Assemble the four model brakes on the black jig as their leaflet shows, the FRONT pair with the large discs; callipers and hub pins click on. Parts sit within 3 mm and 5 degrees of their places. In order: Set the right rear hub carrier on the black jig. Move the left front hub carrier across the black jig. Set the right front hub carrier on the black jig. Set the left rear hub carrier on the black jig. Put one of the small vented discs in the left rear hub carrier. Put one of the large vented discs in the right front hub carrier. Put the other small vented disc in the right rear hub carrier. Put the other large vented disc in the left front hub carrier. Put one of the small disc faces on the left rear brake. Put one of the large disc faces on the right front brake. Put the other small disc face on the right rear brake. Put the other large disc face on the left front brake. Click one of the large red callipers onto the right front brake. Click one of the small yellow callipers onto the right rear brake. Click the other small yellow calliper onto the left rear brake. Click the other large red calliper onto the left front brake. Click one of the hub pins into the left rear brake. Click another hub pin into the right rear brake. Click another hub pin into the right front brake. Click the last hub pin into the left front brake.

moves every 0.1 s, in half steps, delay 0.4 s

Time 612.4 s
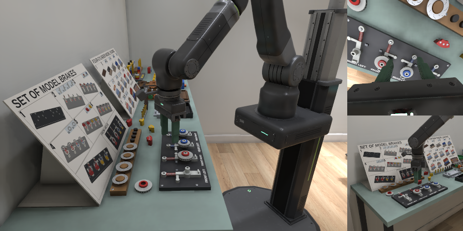C523 R497584407500600500448500586054e554456430

R463500415
R471512436
R484520460
R494514482
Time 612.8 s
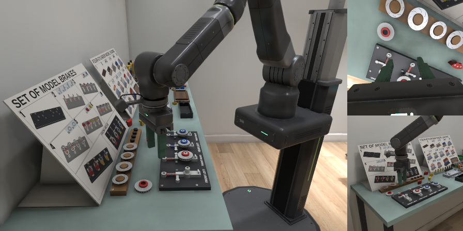C523 R488584386500600500448500586054e550465420

hold
hold
hold
hold
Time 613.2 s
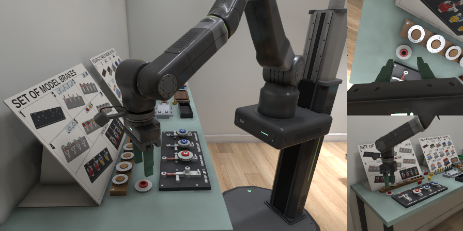C523 R482586371500600500448500586054e546475411

hold
R501518503
R501536503
R501542503
R501538503
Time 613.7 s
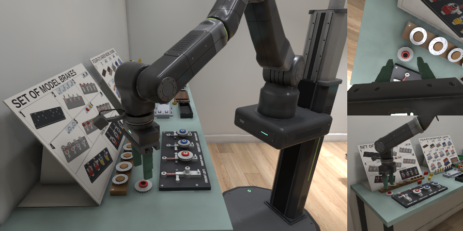C523 R481587370500600500448500586054e546475411

R501532503
R502526501
R502514501
hold
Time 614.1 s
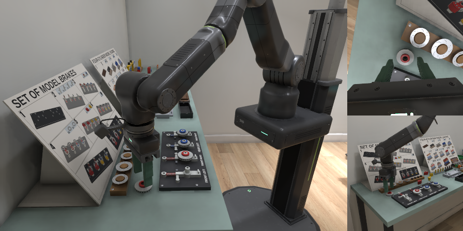C523 R481593370500600500448500586054e544479409

hold
hold
R501498503500502500460
R501498503500502500460
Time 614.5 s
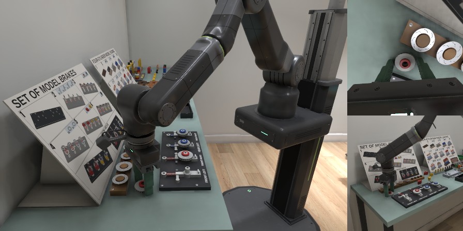C523 R481599370500600500448500586054e543482408

R502498501500500500460
hold
hold
R501498503500500500490
R501496503500500500490
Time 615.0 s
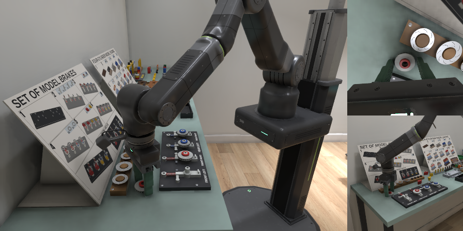C523 R481599370500600500449500586054e543482408

R501478503499500502490
R503456502500500500500
R519440507502500497500
R538434511504500493500
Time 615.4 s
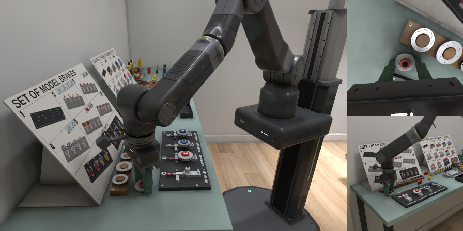C523 R481599370500600500449500586045e543482408

R564452518506500490500
R584476523508500486500
R592492525510500483500
R588500525510500483500
